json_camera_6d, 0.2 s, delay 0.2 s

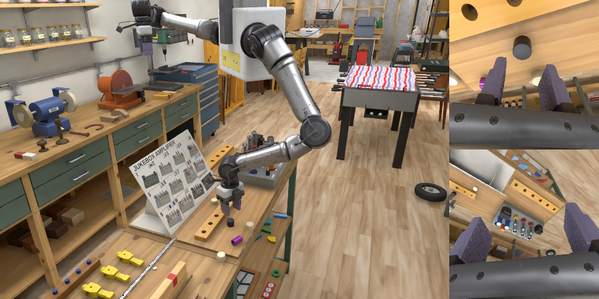R -341 -432 1439, 2 91 41, -36 -37 86, 94. L 25 226 1261, 5 92 38, 77 -28 57, 44. Base. Camera 808, -2 -91 -41
{"right": {"position": [-0.341, -0.432, 1.439], "rotation": [-0.934, 0.166, -0.317, -0.357, -0.371, 0.857], "gripper": 0.094}, "left": {"position": [0.025, 0.226, 1.261], "rotation": [-0.631, -0.262, 0.730, 0.774, -0.276, 0.569], "gripper": 0.044}, "base": [0.000, 0.000, 0.000]}

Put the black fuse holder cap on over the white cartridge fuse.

{"right": {"position": [-0.342, -0.432, 1.439], "rotation": [-0.934, 0.166, -0.317, -0.357, -0.371, 0.858], "gripper": 0.094}, "left": {"position": [0.023, 0.243, 1.266], "rotation": [-0.691, -0.280, 0.667, 0.723, -0.296, 0.624], "gripper": 0.044}, "base": [0.000, 0.000, 0.000]}
